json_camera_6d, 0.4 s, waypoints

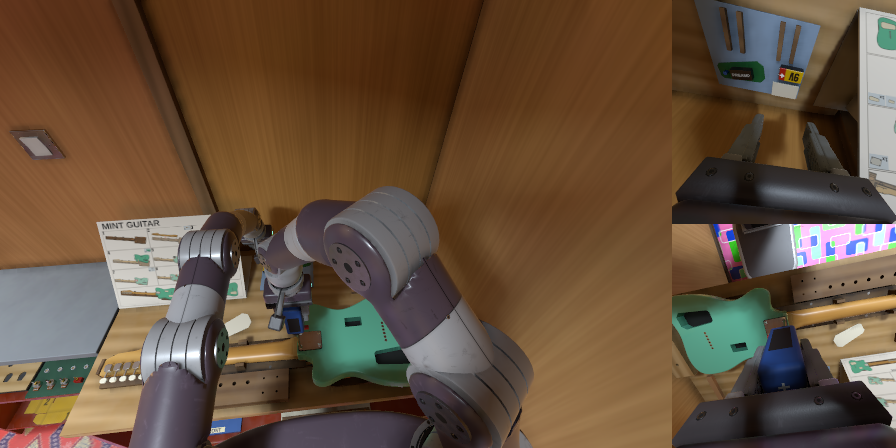R -99 210 668, 0 72 70, -99 7 -7, 46. L -247 68 987, -2 35 93, -100 6 -4, 56. Base. Camera 883, 0 -72 -70
{"right": {"position": [-0.099, 0.210, 0.668], "rotation": [0.103, 0.694, -0.712, -0.995, 0.073, -0.072], "gripper": 0.046}, "left": {"position": [-0.247, 0.068, 0.987], "rotation": [0.069, 0.933, -0.353, -0.997, 0.058, -0.043], "gripper": 0.056}, "base": [0.000, 0.000, 0.000]}

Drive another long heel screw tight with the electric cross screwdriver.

{"right": {"position": [-0.098, 0.215, 0.673], "rotation": [0.103, 0.699, -0.708, -0.995, 0.073, -0.072], "gripper": 0.036}, "left": {"position": [-0.247, 0.068, 0.987], "rotation": [0.069, 0.933, -0.353, -0.997, 0.056, -0.044], "gripper": 0.056}, "base": [0.000, 0.000, 0.000]}
